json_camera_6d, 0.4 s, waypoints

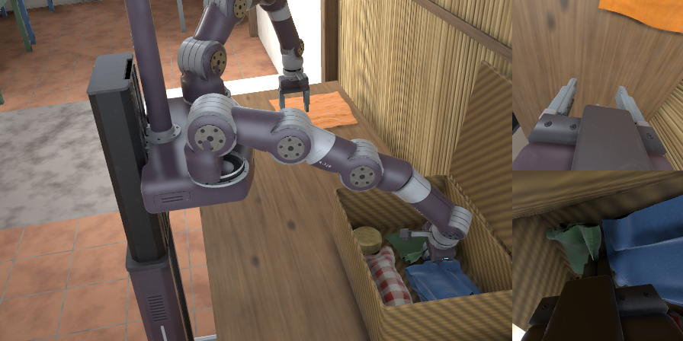R 451 217 1397, 2 45 89, 13 89 -45, 7. L 134 -214 1856, 7 84 54, 98 -15 10, 75. Base. Camera 1011, -8 -84 -54
{"right": {"position": [0.451, 0.217, 1.397], "rotation": [0.992, -0.123, 0.035, 0.126, 0.886, -0.447], "gripper": 0.007}, "left": {"position": [0.134, -0.214, 1.856], "rotation": [-0.159, -0.523, 0.837, 0.985, -0.146, 0.096], "gripper": 0.075}, "base": [0.000, 0.000, 0.000]}

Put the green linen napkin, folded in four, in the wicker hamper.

{"right": {"position": [0.451, 0.216, 1.395], "rotation": [0.992, -0.122, 0.037, 0.125, 0.877, -0.465], "gripper": 0.026}, "left": {"position": [0.134, -0.214, 1.856], "rotation": [-0.159, -0.523, 0.838, 0.985, -0.146, 0.096], "gripper": 0.075}, "base": [0.000, 0.000, 0.000]}
